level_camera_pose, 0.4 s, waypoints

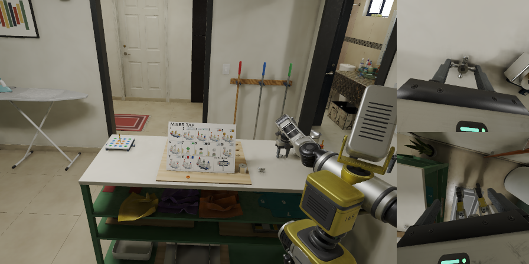R 938 664 942, 0 100 0, 40 0 -92, 110. L 608 914 1519, 0 100 0, 98 0 18, 55. Base. Camera 927, 1 44 90, 100 -3 0
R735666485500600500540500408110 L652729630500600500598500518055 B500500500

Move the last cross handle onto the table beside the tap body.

L652729630500600500598500518066
